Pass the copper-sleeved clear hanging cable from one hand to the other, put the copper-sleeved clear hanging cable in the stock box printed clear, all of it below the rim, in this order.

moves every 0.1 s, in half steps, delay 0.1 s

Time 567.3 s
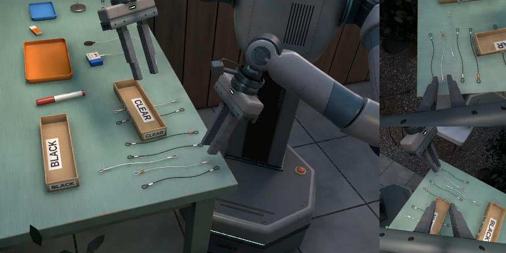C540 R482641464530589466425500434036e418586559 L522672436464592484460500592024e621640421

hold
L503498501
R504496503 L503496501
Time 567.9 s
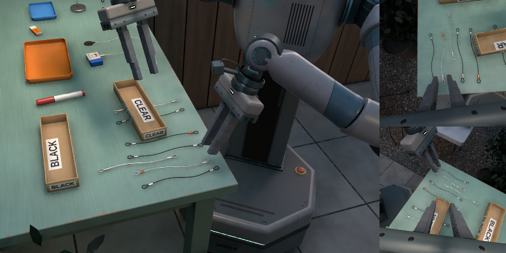C540 R482641464530589466425500434036e418586558 L522672436464592484460500592024e621640421

hold
hold
hold
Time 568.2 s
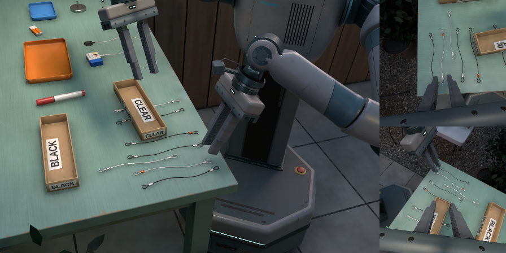C540 R483641464530589466425500434036e418586558 L522672436464592484460500592024e621640421

L496512497
L491526496
L485540494
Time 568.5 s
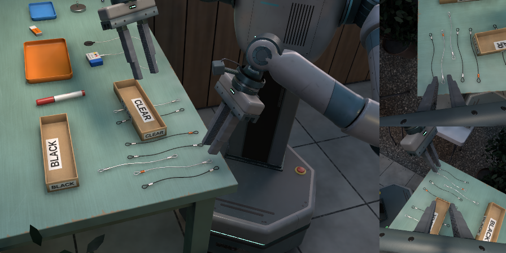C540 R483641464530589466425500434036e418586559 L522672436464592484460500592024e621640421

L485544492
L485544492
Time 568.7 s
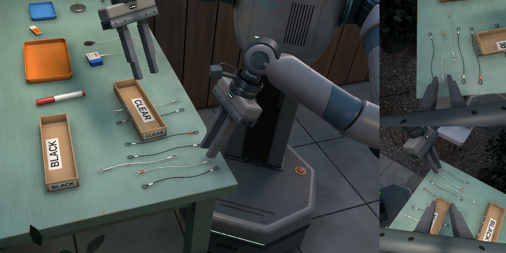C540 R483641464530589466425500434036e418586559 L521675435464592485460500592024e621642422

L485538494
L491528496
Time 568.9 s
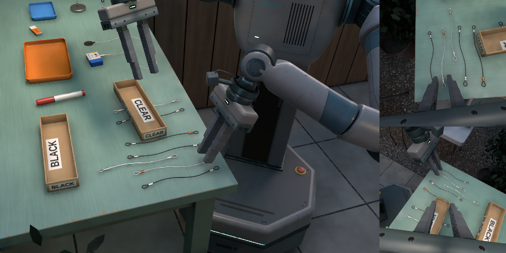C540 R483641464530589466425500434036e418586558 L520679434464592485460500592024e621644422

hold
L500504500
